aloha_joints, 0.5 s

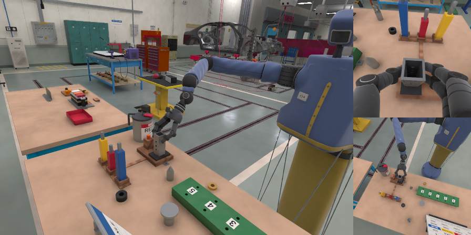R joints 96 49 -102 104 -45 -22 -152, 952 -223 137, 64 22 -73, 32 -95 0, 40, tips 0 -30 176, 15 33 178, -15 33 178. Torso joints 821. Base. Camera 1255 683 657, -37 -85 -39, -92 38 5
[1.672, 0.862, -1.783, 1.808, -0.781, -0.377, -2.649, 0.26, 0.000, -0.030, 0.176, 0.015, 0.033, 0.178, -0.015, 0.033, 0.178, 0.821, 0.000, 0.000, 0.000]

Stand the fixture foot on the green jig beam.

[1.688, 0.865, -1.774, 1.814, -0.802, -0.368, -2.636, 0.17, 0.000, 0.000, 0.164, 0.015, 0.008, 0.170, -0.015, 0.008, 0.170, 0.822, 0.000, 0.000, 0.000]
